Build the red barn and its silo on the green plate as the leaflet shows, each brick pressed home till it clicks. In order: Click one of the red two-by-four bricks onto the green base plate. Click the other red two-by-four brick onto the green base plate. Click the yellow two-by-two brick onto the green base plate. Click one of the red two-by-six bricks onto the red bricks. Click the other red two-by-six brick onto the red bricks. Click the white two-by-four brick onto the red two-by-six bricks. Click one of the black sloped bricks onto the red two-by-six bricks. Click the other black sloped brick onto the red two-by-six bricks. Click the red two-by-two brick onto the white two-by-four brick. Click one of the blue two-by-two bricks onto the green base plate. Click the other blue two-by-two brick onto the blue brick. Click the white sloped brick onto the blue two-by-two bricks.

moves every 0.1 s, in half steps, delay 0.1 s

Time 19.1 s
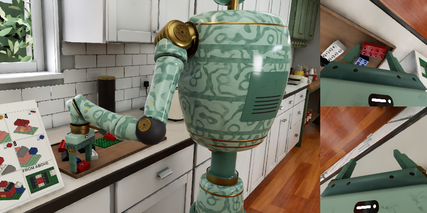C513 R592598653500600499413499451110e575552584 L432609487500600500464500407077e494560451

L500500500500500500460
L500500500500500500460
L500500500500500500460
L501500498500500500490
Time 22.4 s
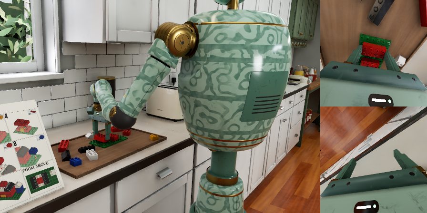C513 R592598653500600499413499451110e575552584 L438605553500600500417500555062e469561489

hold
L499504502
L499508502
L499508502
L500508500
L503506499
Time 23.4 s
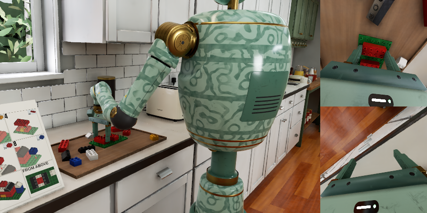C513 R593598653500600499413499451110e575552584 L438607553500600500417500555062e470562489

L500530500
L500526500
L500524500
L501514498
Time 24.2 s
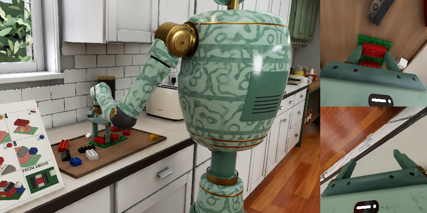C513 R592598653500600499413499451110e575552584 L438608554500600500417500555062e470562489

hold
L501502498500500500513
hold
hold
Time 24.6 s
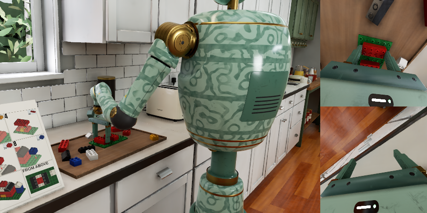C513 R592598653500600499413499451110e575552584 L438608554500600500417500555075e470562489

hold
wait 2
L500480500
L504460500500498500497e497500505
L522450506500490500500
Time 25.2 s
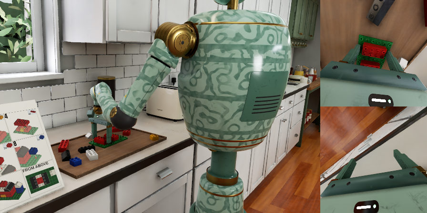C513 R592598653500600499413499451110e575552584 L438607553500600500417500555075e469562489

L542452515498480499493e491496505
L566468524498466499500e483490503
L586488529498456499495e491494505
L596498532501454498500e495496511
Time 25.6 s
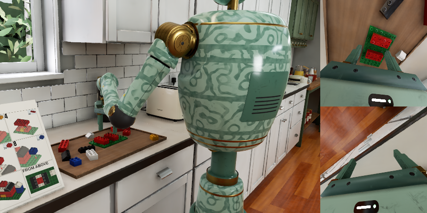C513 R592598653500600499413499451110e575552584 L446597557499600500409499542067e468561490

L597500533501454498495e496496518
L597500533499452497500e509504528
L599502533499452497495e516508536
L598502535501452498500e516508541
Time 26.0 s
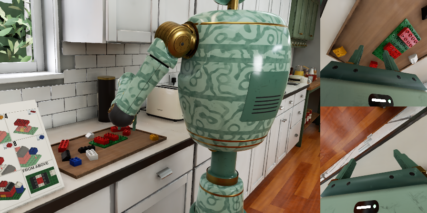C513 R592598653500600499413499451110e575552584 L467597564499600500400499507057e468561494

L595504533501454498495e509500542
L592506530501456498500
L584506528501458498500
L557512520500470500500
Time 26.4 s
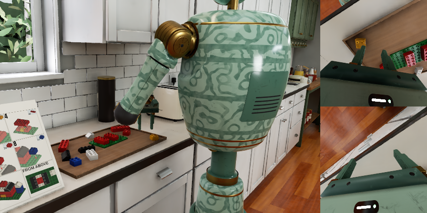C513 R592598653500600499413499451110e575552584 L489598571499600500404499471047e472562503

L531520510501484498500
L514514504
hold
L501498498500500500500
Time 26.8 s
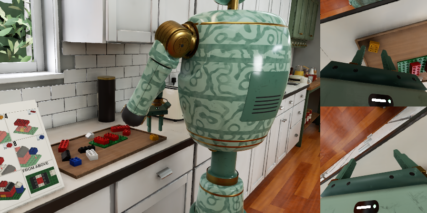C513 R593598653500600499413499451110e575552584 L497602574500600500410500457047e477564507

hold
hold
hold
L497518501
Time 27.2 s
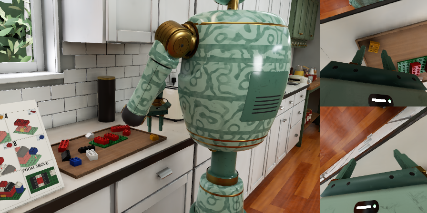C513 R593598653500600499413499451110e575552584 L497601574500600500410500457047e477564507

L496536503500498500500
L499536502
L500530500
L501518498
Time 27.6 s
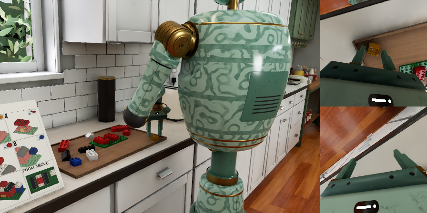C513 R593598653500600499413499451110e575552584 L497608575500600500410500456047e479565506

hold
L500500500
L500500500500500500460
L500500500500500500460
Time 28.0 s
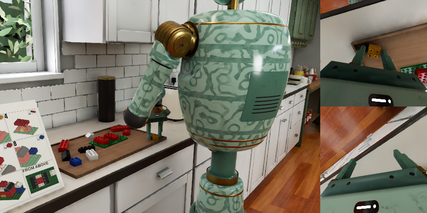C513 R592598653500600499413499451110e575552584 L497610574500600500410500456047e479565505

L500498500500500500462
hold
hold
hold
L500480500
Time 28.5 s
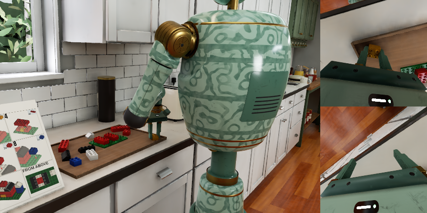C513 R592598653500600499413499451110e575552584 L497610575500600500410500456030e479565505

L496462498500502500500
L474456490500514500500
L448460480500530500500e461484484
L424476473500544500500e456482471
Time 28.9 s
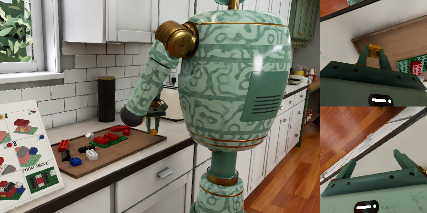C513 R593598653500600499413499451110e575552584 L493602573500600500407500464030e476564505

L411490469500552500500e453480463
L407494467500554500500e455478459
L407496467499554502500e460476459
L406496469499556502500e465476461
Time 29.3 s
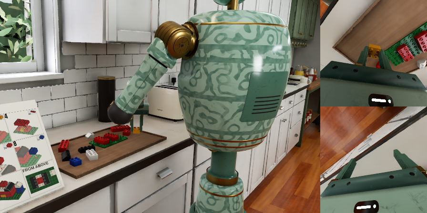C513 R592598653500600499413499451110e575552584 L473599567501600500400501502030e466559497

L404498468499556502500e470478464
L409500468500552500500e474480466
L416500472502548501500e478482472
L439504480501536503500e487488481
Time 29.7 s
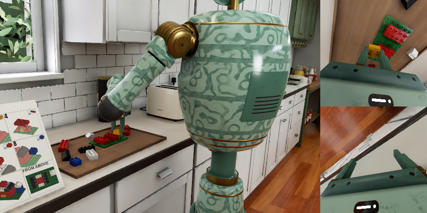C513 R592598653500600499413499451110e575552584 L453599560501600500409501542030e459554489

L464508487499522502500e497496492
L486506493499510502500e502500496
Le501500498
hold
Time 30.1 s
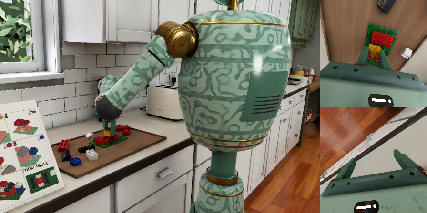C513 R592598653500600499413499451110e575552584 L445601557500600500417500555030e457553487

L500500500
hold
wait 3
L500504500495500502500
L497508501490500506500
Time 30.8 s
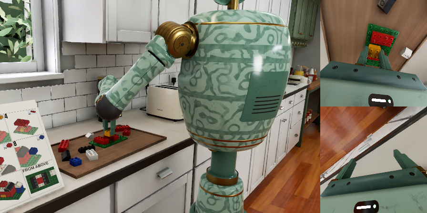C513 R592598653500600499413499451110e575552584 L445601558500600500416500555030e458553487

L497506501489502510500
L497506501489500508500
L500508500494500504500
L502508501
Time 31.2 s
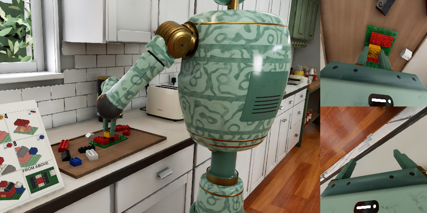C513 R592598653500600499413499451110e575552584 L445602558494599492417500555030e458553491

hold
L502502501
L502502501506500496500
L502502501512500493500
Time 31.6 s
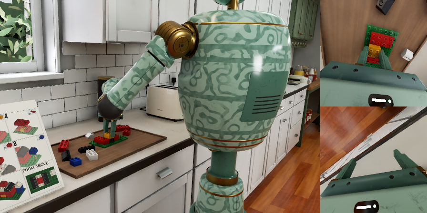C513 R592598653500600499413499451110e575552584 L445604558494599491417500555030e458553492

L500504500512500493500
L500510500510500494500
L500512500506500496500
L501512498
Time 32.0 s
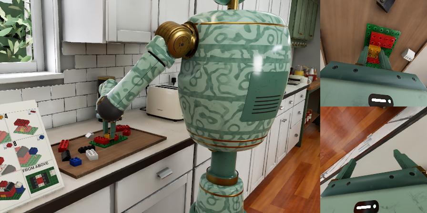C513 R592598653500600499413499451110e575552584 L445605558499600499417500555030e459554488

L501512498
L500510500
L500510500
L500514500
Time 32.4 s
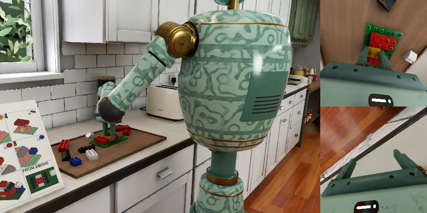C513 R593598653500600499413499451110e575552584 L445608558500600500417500555030e460555487

L500522500
L500524500
L500526500
L500524500
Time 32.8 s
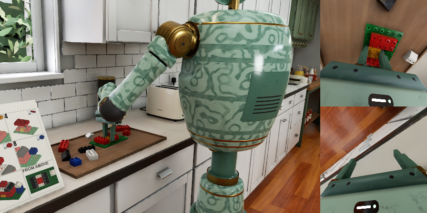C513 R593598652499600500413499451110e575552584 L445608558499600500417500555030e460555488

L501514498
L501504498
L501502498
hold
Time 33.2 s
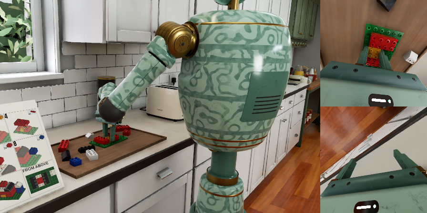C513 R593598653500600499413499451110e575552584 L445608558499600500417499555030e460555487

hold
hold
L500502500500500500513
hold
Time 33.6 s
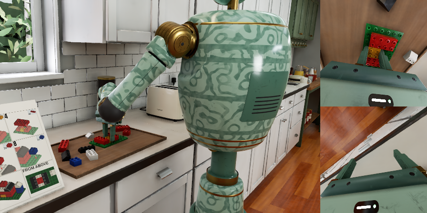C513 R593598653500600499413499451110e575552584 L445608558499600500417499555030e460555487

hold
hold
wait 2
L501480498
L501460503e489492504
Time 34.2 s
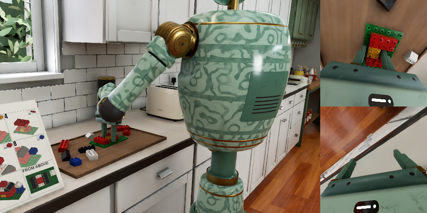C513 R592598653500600499413499451110e575552584 L445609558499600500417499555043e460555487

L503448517500506500500e487490518
L505448536498512499500e487488538
L509466562498518499500
L514488584500524500500
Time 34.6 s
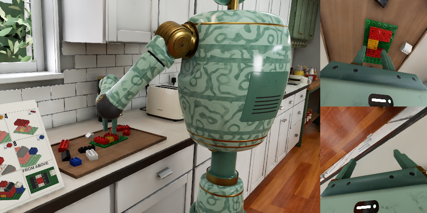C513 R592598653500600499413499451110e575552584 L446599562499600500419499559043e457552491

L516496594500528500500
L515498595500530500503
L513502595502528501500
L513504595502528501500
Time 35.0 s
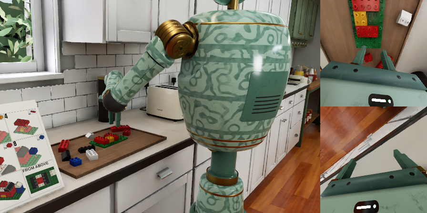C513 R592598653500600499413499451110e575552584 L449597582500600499433501574046e460551512

L515504591502528501500
L513506581504524502500
L508514554504516502500
L502520528502510501500
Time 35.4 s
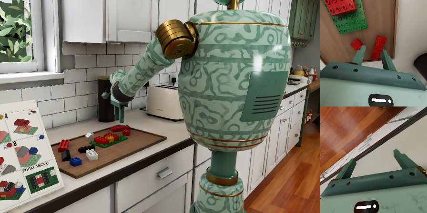C513 R592598653500600499413499451110e575552584 L452599602501600499450501586046e466545531

L500514509
L501504503
hold
hold
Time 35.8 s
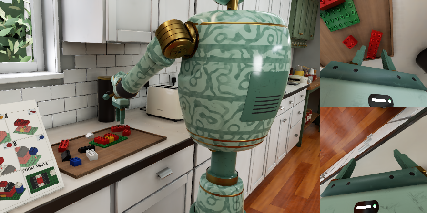C513 R592598653500600499413499451110e575552584 L453601606500600500454501589046e468543535

hold
L502518496
L504536497
L503540499
L501534498
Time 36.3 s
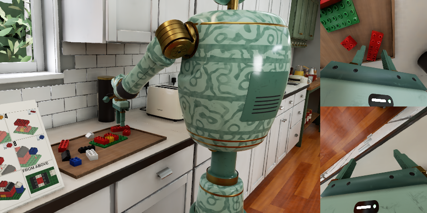C513 R592598653500600499413499451110e575552584 L453605605500600500453501589046e469544535

L501518498
hold
hold
L500500500502500501460
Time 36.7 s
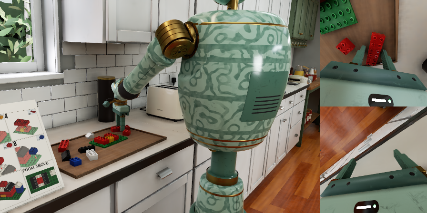C513 R592598653500600499413499451110e575552584 L453610605500600500453500589046e470544536

L500500500502500501460
L501500498500500500460
L501500498500500500490
L502498501500500500490
L500498500500500500490
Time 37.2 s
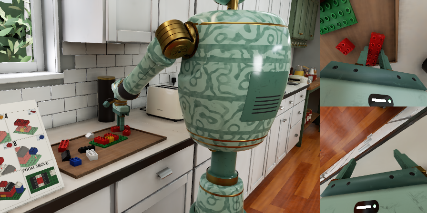C513 R592598653500600499413499451110e575552584 L453610605500600500454500589030e470545535

hold
L501500498
hold
hold
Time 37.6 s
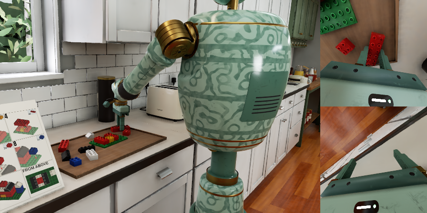C513 R592598653500600499413499451110e575552584 L453610605500600500454500589030e470545535

hold
L500480500
L501460494500498500500
L496454467498490499500
L492458437498482499500
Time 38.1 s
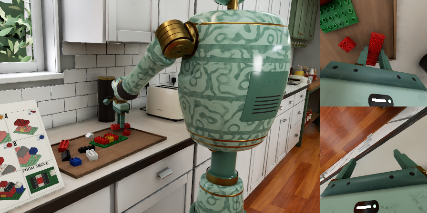C513 R592598653500600499413499451110e575552584 L453606605500600501453499588030e469545534

L486470412498474499500
L483486395498470499500
L484496389498468499500
L484500389496466498500e480516398
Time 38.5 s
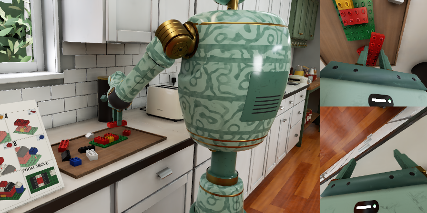C513 R592598653500600499413499451110e575552584 L450599587499600501438499578030e462551516

L484500393497468496500
L487502401499470497500
L489506424498478499500
L493508453498486499500
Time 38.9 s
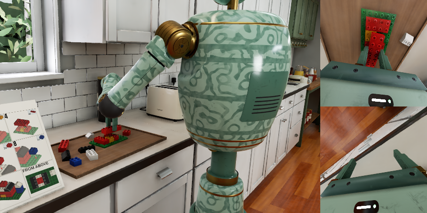C513 R592598653500600499413499451110e575552584 L446599564500600501420499561030e458553493

L497504479
hold
L501500498
hold
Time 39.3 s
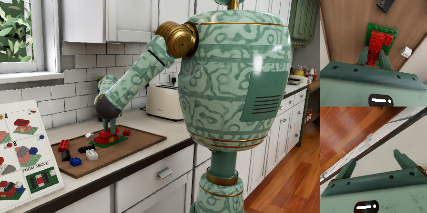C513 R593598653500600499413499451110e575552584 L445600558500600500417500556030e457552487

hold
L500500500
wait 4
L499502502
L498506504
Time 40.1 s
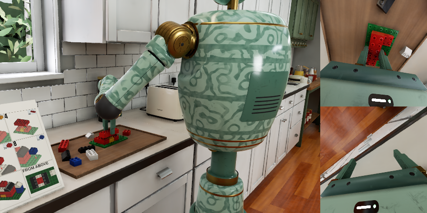C513 R592598653500600499413499451110e575552584 L445600558500600500417500556030e457552487

L499508502
L500508500
L501506498
L501506498
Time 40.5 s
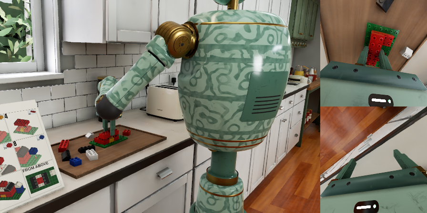C513 R592598653500600499413499451110e575552584 L445602558500600500417500556030e458553487

L500512500
L500518500
L500526500
L500536500e519516502
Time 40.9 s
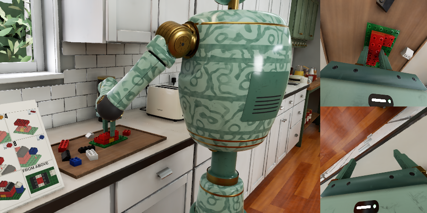C513 R593598652499600500413499451110e575552584 L445603558500600500417500556030e458553488

L500536500
L501528498
L501516498
L500504500
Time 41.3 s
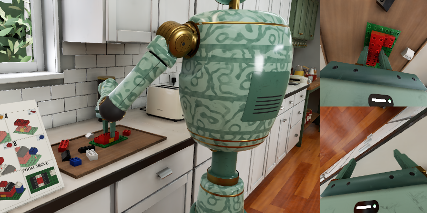C513 R593598652499600500413499451110e575552584 L445604558500600500417499556030e459554488

L500500500
hold
hold
L501500498498500499513
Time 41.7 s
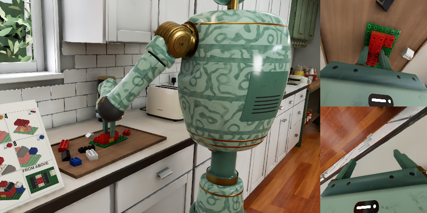C513 R592598653500600499413499451110e575552584 L445604559500600500417500556030e459554488

hold
L500500500500500500500
hold
hold
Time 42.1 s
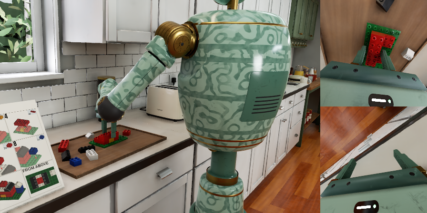C513 R592598653500600499413499451110e575552584 L445604558500600500417500556043e459554488

hold
L501480498
L501458498
L498442499
L491434496500504500513
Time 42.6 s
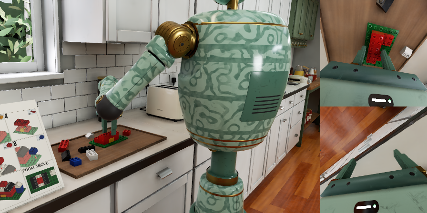C513 R592598653500600499413499451110e575552584 L445600558500600500417500556043e457552487

L464446483498520499500e473472492
L435466469498534499526e482478483
L419484462500542500500e486484478
L411494458500548500515e491488481
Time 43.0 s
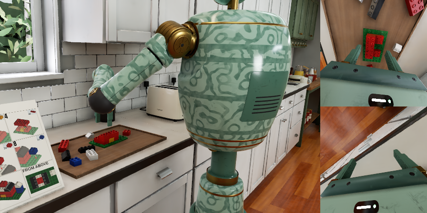C513 R593598653500600499413499451110e575552584 L437588555500600500425500567072e451546485

L409500459500548500500e495492487
L409504459499548502515e494492493
L413514459501546503500e497498501
L417524461501544503508
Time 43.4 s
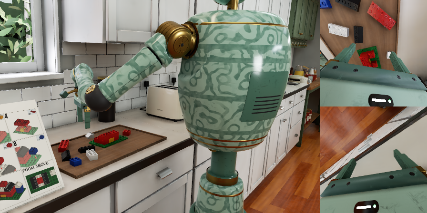C513 R592598653500600499413499451110e575552584 L417588546501600500455500589102e450544482

L428540466499538502500
L445550476499528502500
L468548487501516503500
L488536497
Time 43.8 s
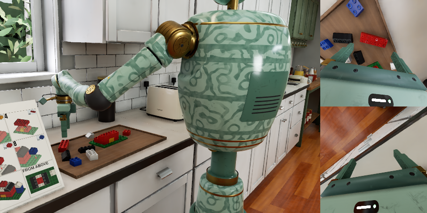C513 R592598653500600499413499451110e575552584 L402596539501600500482501598110e450544485

L500520500
hold
hold
hold
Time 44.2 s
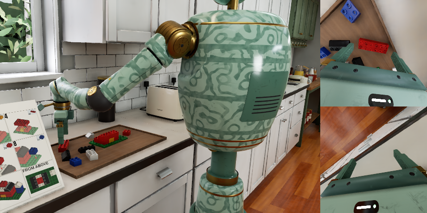C513 R592598653500600499413499451110e575552584 L400602538500600500484500599110e451545486

hold
L501516498500498500500
L502534496
L503536499500498500500
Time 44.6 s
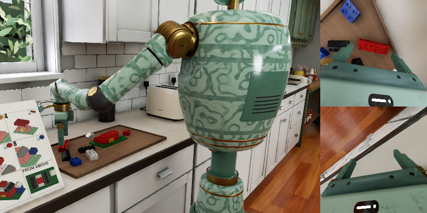C513 R592598653500600499413499451110e575552584 L400604538500600500483500599110e451546486

L501532498
L500518500
hold
hold
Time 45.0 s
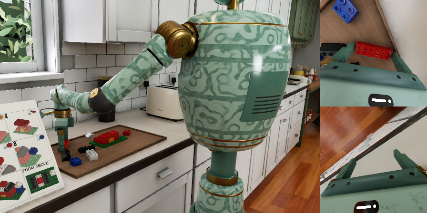C513 R592598653500600499413499451110e575552584 L401610538500600500483500599110e452547488

L501498498499500502460
L501498498499500502460
L500500500500500500460
L500500500
hold
